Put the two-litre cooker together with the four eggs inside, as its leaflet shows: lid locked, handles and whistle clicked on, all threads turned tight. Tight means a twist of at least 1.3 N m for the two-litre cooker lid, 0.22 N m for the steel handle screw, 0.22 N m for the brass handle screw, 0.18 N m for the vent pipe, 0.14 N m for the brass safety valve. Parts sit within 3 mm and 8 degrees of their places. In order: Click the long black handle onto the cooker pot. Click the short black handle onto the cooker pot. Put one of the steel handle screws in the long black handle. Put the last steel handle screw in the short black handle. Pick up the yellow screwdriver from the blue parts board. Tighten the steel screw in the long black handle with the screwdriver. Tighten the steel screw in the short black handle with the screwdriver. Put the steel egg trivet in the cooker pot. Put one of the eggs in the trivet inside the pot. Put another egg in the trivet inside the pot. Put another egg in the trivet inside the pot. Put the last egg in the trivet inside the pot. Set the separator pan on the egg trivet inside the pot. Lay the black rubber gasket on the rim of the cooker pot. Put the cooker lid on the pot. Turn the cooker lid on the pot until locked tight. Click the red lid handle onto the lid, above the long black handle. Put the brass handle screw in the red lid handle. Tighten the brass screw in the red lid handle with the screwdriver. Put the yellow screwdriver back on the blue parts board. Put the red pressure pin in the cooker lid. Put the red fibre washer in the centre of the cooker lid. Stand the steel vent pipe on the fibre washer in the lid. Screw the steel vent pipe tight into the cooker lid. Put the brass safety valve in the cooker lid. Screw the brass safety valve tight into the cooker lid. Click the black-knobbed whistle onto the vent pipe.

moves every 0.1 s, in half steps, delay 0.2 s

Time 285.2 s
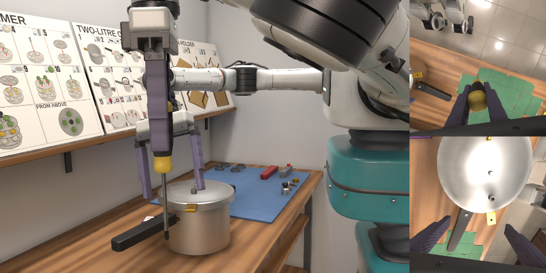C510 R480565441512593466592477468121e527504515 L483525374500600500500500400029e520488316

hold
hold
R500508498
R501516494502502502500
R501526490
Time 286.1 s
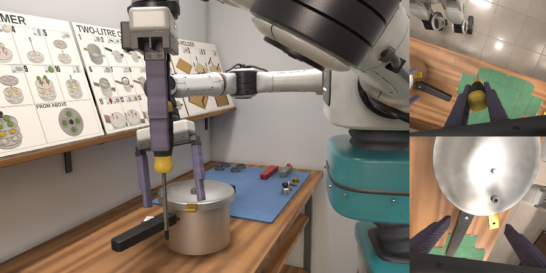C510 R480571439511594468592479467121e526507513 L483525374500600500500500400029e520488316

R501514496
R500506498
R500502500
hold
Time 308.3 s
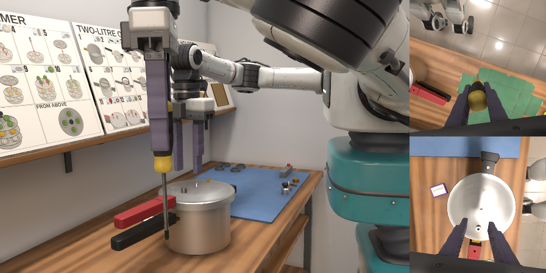C510 R489558465499600500583501444045e532503526 L483525374500600500500500400029e520489316

R567504608502498498500
R567506608502498498500
R570512609
R568516610500496498500
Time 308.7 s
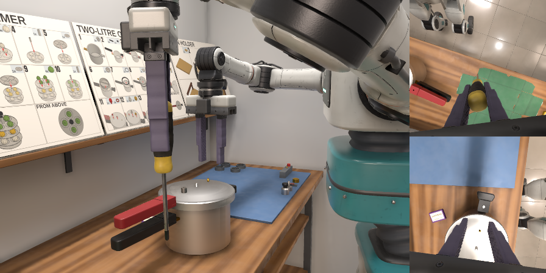C510 R504558488499600499584500446045e548504548 L483526374500600500500500400029e520488316

R567520608e617502557
R567524606502498498500
R565524606502498498500
R565522606
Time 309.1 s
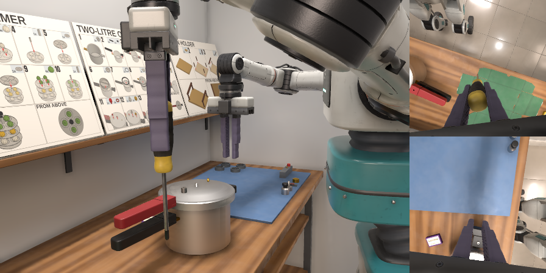C510 R518561512499600499585500447018e573506563 L483526374500600500500500400029e520489316

R567522606502498498500
R567522606502496500500
R565522606
R565522606500498500500
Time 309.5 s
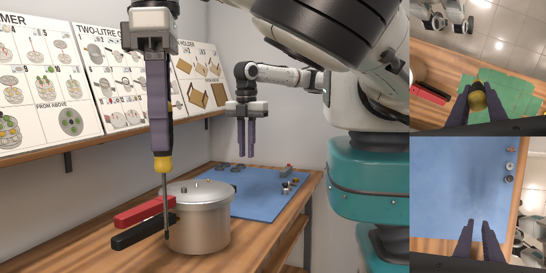C510 R533566535500600499586500449018e600507568 L483525374500600500500500400029e520489316

R565524606
R565524606502498498500
R565522606502496498500
R565522606e552492481
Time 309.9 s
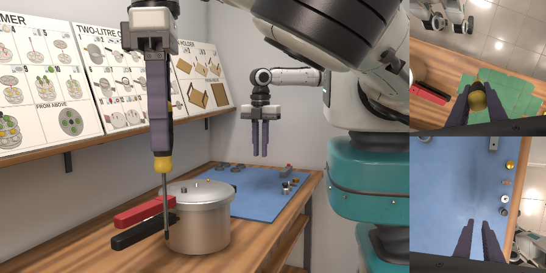C510 R547571558500600499587500450018e622504565 L483525374500600500500500400029e520489316

R565522606502498500500e538498485
R565522606502498502500
R565522606502496500500
R565522604
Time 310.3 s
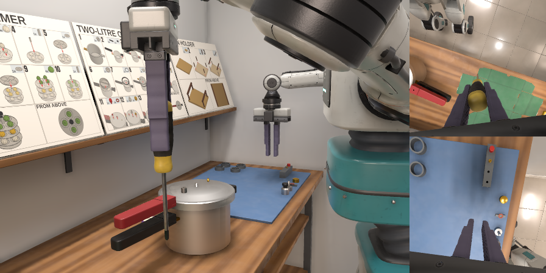C510 R561576581500600499588499452018e633503561 L483525374500600500500500400029e520488316

R558520595502498500500
R550518582
R534512558502498500500
R521508535
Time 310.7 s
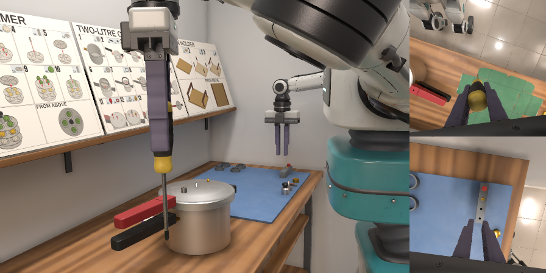C510 R576581604500600499589499454018e635502560 L483526374500600500500500400029e520488316

R508504517
hold
hold
hold
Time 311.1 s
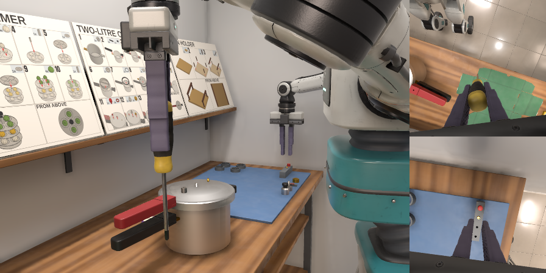C510 R581583613500600499589499455018e633502561 L483526374500600500500500400029e520488316

hold
R500506498
R500516498
R502528498
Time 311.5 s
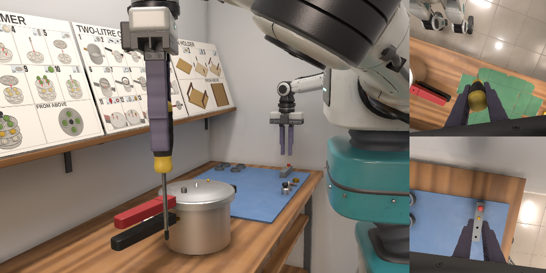C510 R581583613500600499589499455018e633502561 L483525374500600500500500400029e520488316

R502536498
R504538497502500500500
R502534498
R500528500
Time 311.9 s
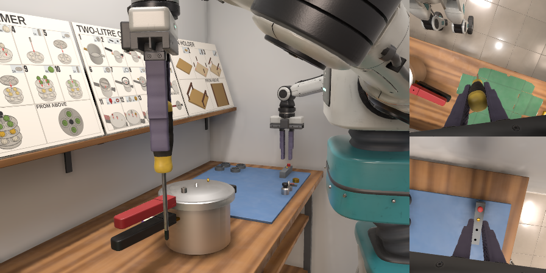C510 R581588612500600499589499454018e632502561 L483525374500600500500500400029e520488316

R500522500
R500516500
R500510500
hold
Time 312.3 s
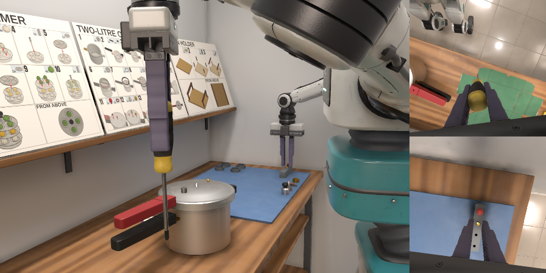C510 R582595612501600500589500454018e631502561 L483525374500600500500500400029e520488316

hold
R500500500500500500481
hold
hold
hold
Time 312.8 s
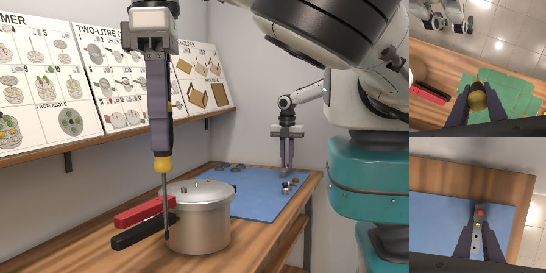C510 R581596612500600500589500454018e631503562 L483525374500600500500500400029e520488316

hold
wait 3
R500490500
R500478500e511502494
R500462498e515506494
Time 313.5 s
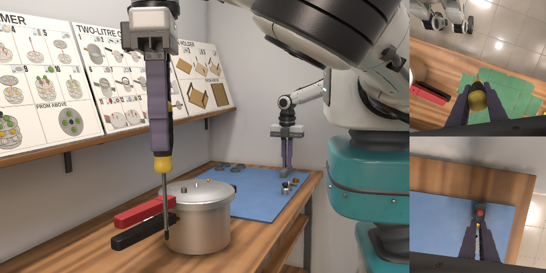C510 R581596612500600500589500454007e631503562 L483526374500600500500500400029e520488316

R495450491500498500500e515498492
R484446474500488500500e517494492
R471452453498478500500
R456458429498468500500
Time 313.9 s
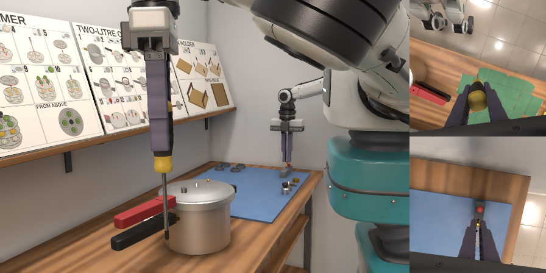C510 R581588611500600501589500455007e634503560 L483525374500600500500500400029e520488316

R443466407498460500500
R437472396500454500500
R435474392498452500500
R434474390498452500500
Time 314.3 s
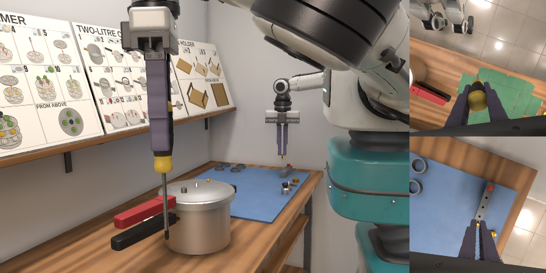C510 R572579596500600501597500477007e637502559 L483525374500600500500500400029e520488316

R434474390498452498500
R432474390498452498500
R432474390498452500500
R435474392498452500500
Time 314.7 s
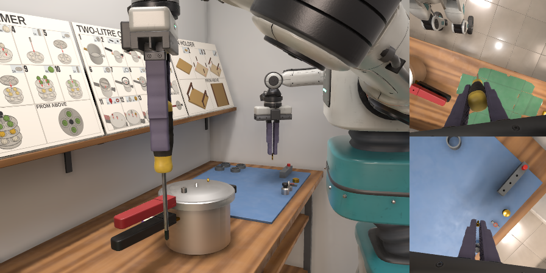C510 R558573573500600501599500513007e632502561 L483525374500600500500500400029e520488316

R435472392498452500500
R433472392498452500500
R433474392498454500500e389508513 Le500500500
R435474392498454500500e379500503
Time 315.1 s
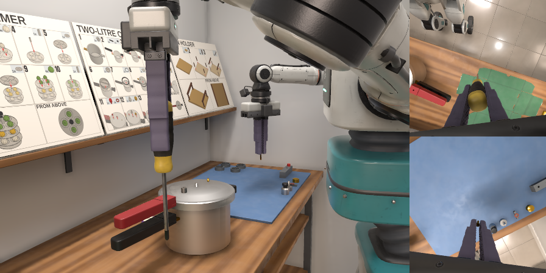C510 R543567549500600501588499548007e616505566 L483525374500600500500500400029e520488316

R435472392498452500500e374496493
R435474392498452500500
R433472392498452500500
R434472390498452500500
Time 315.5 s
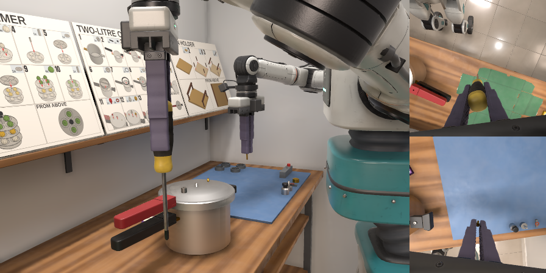C510 R529561526500600501565499576007e590506567 L483525374500600500500500400029e520488316

R434476390500452500500
R433480392500452502500
R432486390498452502500e403472429
R434492390498452502500e412464419
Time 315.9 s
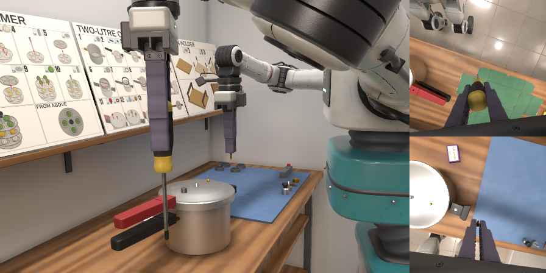C510 R514555502501600501534499594007e561505557 L483525374500600500500500400029e520488316

R432496390498452502500e419476412
R432500390498452502500e424488402
R430502391498452502500e433492396
R433502392498452502500
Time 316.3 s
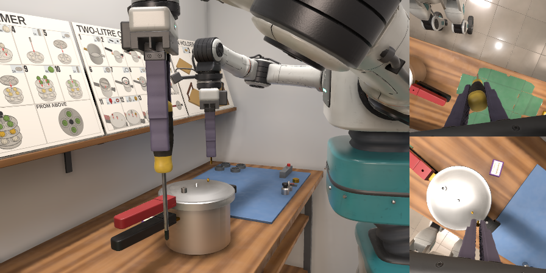C510 R500553478501600501498499600007e540499539 L483525374500600500500500400029e520488316

R435506396498454502500
R446514413498460502500
R459522435498470502500
R473522463498482502500
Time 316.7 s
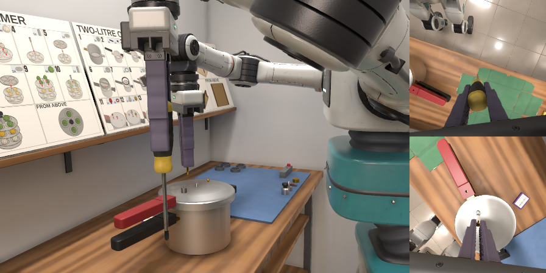C510 R486553454501600501463500593007e527498515 L483526374500600500500500400029e520488316

R486520484498492502500
R494514497
R498506500
hold
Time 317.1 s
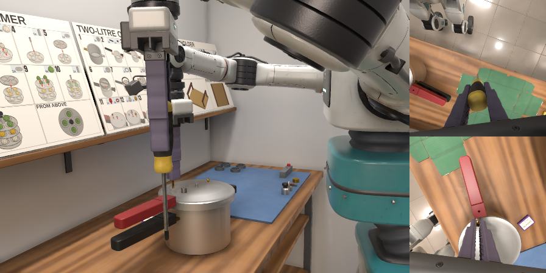C510 R480557444501600500449500586007e524500503 L483525374500600500500500400029e520488316

hold
R494500497
R489502493
R484504490
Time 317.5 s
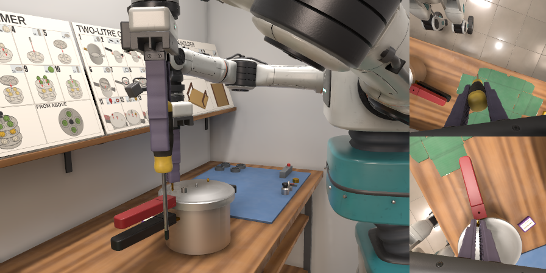C510 R479558444500600500449500586007e524500504 L483525374500600500500500400029e520488316

R482506488500500502500
R487508492
R493508495
hold
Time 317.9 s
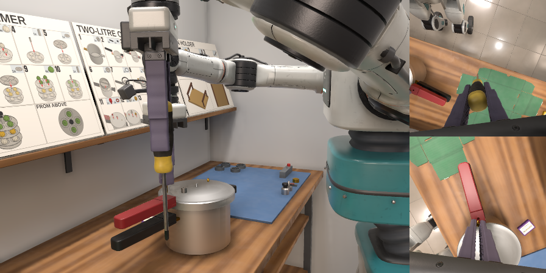C510 R476559442500600500449500586007e523501500 L483526374500600500500500400029e520488316

hold
R500500500
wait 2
R500502500
R500506500
R500508500
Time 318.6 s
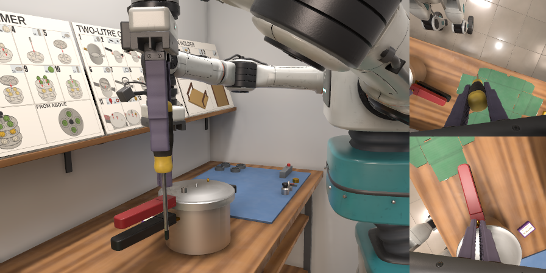C510 R475560442500600500449500586007e523501499 L483525374500600500500500400029e520488316

R500510500
R500512500
R500512500
R500512500
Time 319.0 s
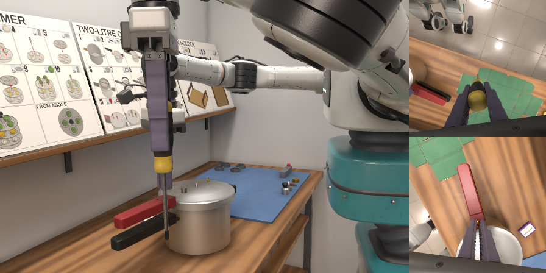C510 R475562442500600500449500586007e523502499 L483525374500600500500500400029e520488316

R500512500
R500510500
R500510500
R500508500
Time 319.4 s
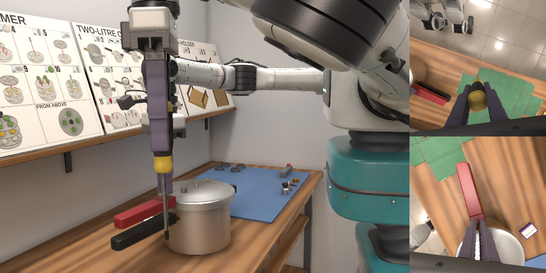C510 R475564442500600500449500586007e523504499 L483525374500600500500500400029e520488316

R500506500500500498500
Re500496498
hold
hold
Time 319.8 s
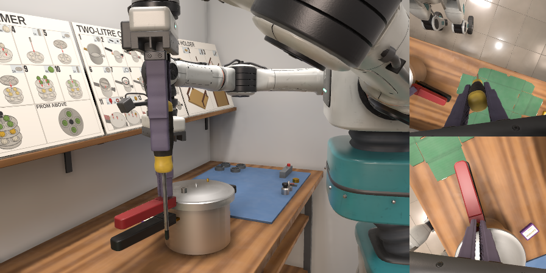C510 R475566442500600500449500586008e523504499 L483525374500600500500500400029e520488316

R500504500500548500500
R500504500500598500500
R500504500500616500500e500500500
R500504500500616500500
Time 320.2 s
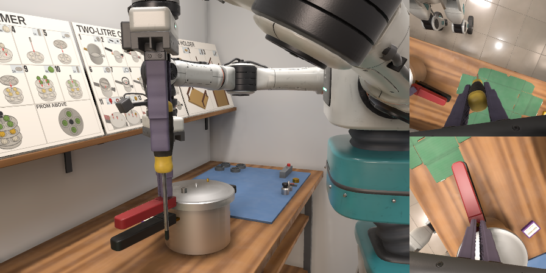C510 R475566442500600500461500592008e523504499 L483526374500600500500500400029e520488316

R500504500500616500500
R500504500500618500500
R500504500500618500500e500498500
R500504500500616500500
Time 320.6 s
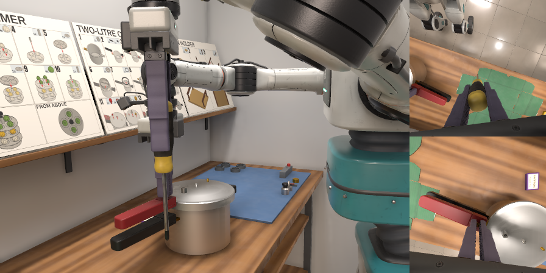C510 R475566442500600500545500589008e523504499 L483525374500600500500500400029e520488316

R500504500500616500500
R500504500500618500500
R500504500500618500500e500496500
R500504500500616500500
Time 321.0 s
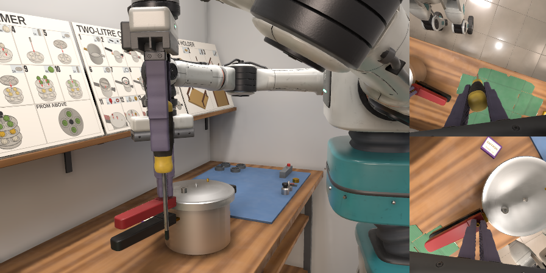C510 R475566442500600500597500523008e523504499 L483525374500600500500500400029e520489316

R500504500500616500500
R500504500500618500500
R500504500500618498500e500504498
R500504500500616498500
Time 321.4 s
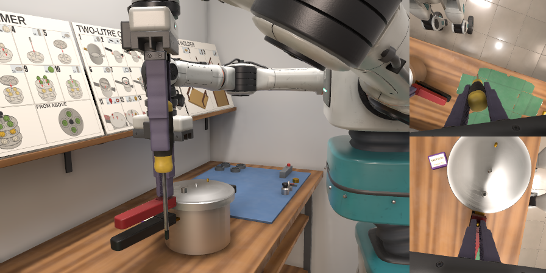C510 R475566442500600500580500440008e523504499 L483525374500600500500500400029e520488316

R500504500500616500500
R500504500500616500500e500500502 Le502500500
R500504500500616500500
R500504500500616500500
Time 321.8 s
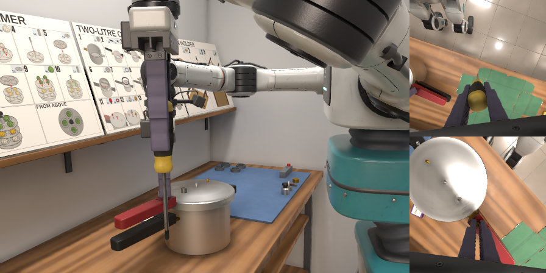C510 R475566442500600500506500400008e523505499 L483525374500600500500500400029e520488316

R500504500500616500500e500502500
R500504500500616500500 Le494508503
R500504500500618500500
R500504500500618500500
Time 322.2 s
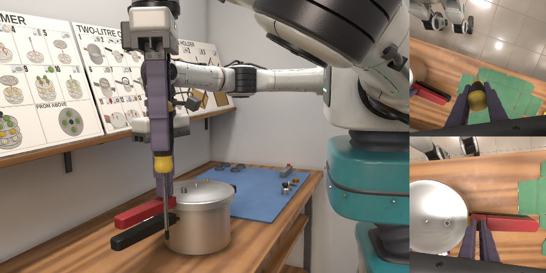C510 R475566442500600500427500431008e523505499 L483525374500600500500500400029e520488316

R500504500500616500500e498502500
R500504500500608500511
R500504500500568500500
R500504500500524500500
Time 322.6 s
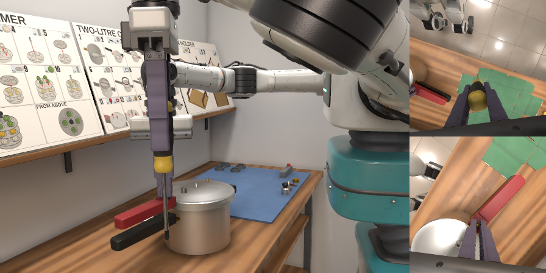C510 R475566442500600500401500512008e523505499 L483525374500600500500500400029e520489316

hold
hold
hold
hold
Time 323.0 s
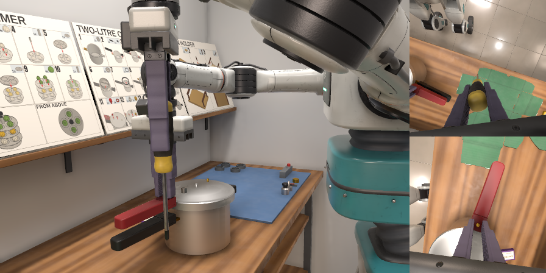C510 R475566442500600500409500542019e523506499 L483526374500600500500500400029e520489316

hold
R500490500
R500480500500498500500
R507470509504488499500
R515464524508472499500
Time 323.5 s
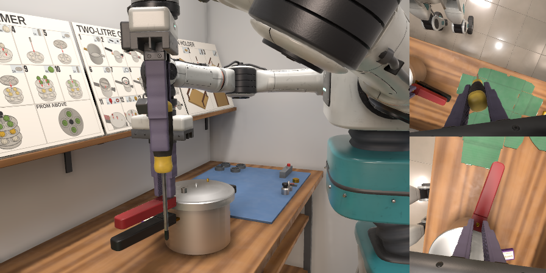C510 R475565442500600500409500541019e523505499 L483525374500600500500500400029e520489316

R526470545514448498500e506470529
R539480563520428497540 L500500502500498500500
R545490577524412501540 L499498506500490500500
R546494584527402504540e525464579 L498498514500478500500
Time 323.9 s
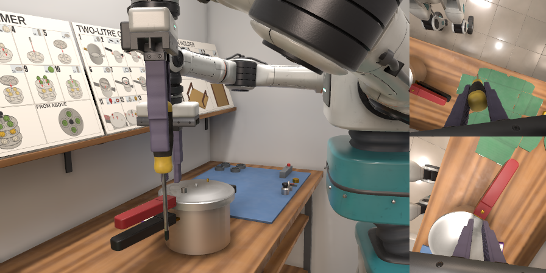C510 R480558449500600508401499513019e524501502 L483526374500600500500500400029e520489316

R548498586527398506540e534456586 L498500529500454500500
R548498582524398511533e546470599 L498500541500432500500
R543500579521398517500e562488615 L495500549500416500500
R541498577517400520500e581498622 L494500555500408500500
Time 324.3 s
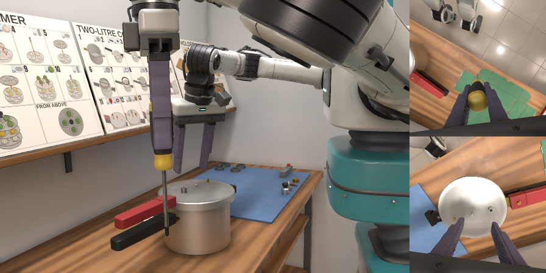C510 R490557466483596521418498442071e529494519 L483526378500600500526500403029e518488318

R540498569513404520500e602520627 L496500555500408502500
R535498562509410521500 L495500551500410502500
R532500554503418520500 L494500547500418500500
R531506548500426518500 L496500543502426500500e486480530
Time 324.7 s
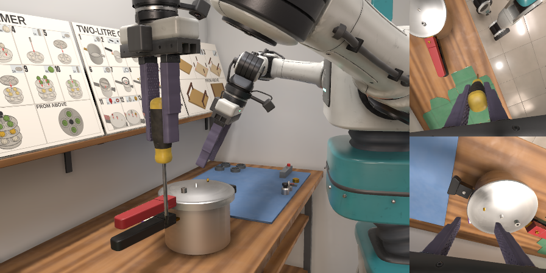C510 R498557482455589508480498402075e547494545 L482526390500600500580500440029e513483325

R530508544498430516500 L495498539502430502500e492476527
R532512538496438515500 L497500535500438502500
R533518532494446513500 L498500533500446500500
R532524530494452513500 L496500531500448500500
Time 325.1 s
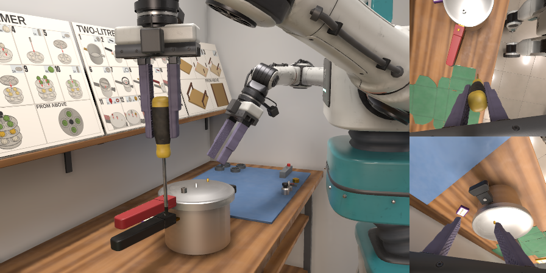C510 R505558492446582479535499406075e582502566 L481526399500600500600500492029e510478332

R532526528493452511500 L496500529500448500500
R534536528493452511500 L497500535500436500500
R536548527493452511500 L494500545500422502500e493476535
R529546520495464509500 L493500553500412502500e494470543
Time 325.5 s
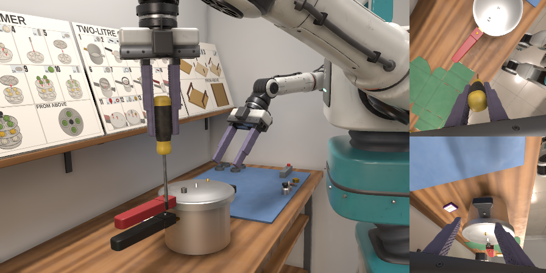C510 R512563499452575455566498425075e608506568 L480526406500600500595500532029e507476338

R516534512497480505500 L494500555500406502500e492472547
R507522505498490502500 L496500555502402500500e493474549
L496500557502400500500e495474551
L494500557500400502500e497474555
